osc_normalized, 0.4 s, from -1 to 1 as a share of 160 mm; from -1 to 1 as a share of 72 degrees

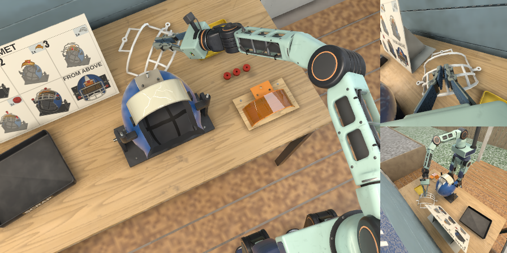R 775 267 822, 49 66 -57, 80 -59 -1, 7. Base. Camera 115 367 1976, 30 -9 -95, -29 -96 0

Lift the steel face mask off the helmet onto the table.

[0.000, 0.002, -0.054, 0.000, 0.000, 0.000, 1.00, 0.000, 0.000, 0.000]
